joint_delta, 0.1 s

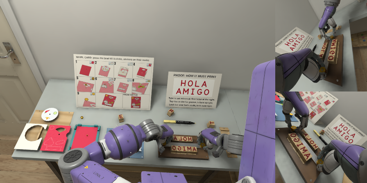R joints 83 48 -91 124 26 -64 67, 429 -78 43, 0 1 -100, 93 37 0, 16, tips 14 32 124, 25 61 125, 6 65 125, -10 43 56. L joints 68 55 -69 118 54 -50 12, 431 114 41, 0 0 -100, -65 76 1, 16, tips 17 -32 124, 25 -64 125, 6 -63 124, -10 -43 56. Torso joints 458. Base. Camera -17 260 894, 67 -1 -74, 4 -100 5

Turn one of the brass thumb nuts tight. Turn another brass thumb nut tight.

R501501500499502502498485t506530487i496484494m499481491r500500500 L529498482466605519353485t500469486i497517493m500513494r500500500 B500500500
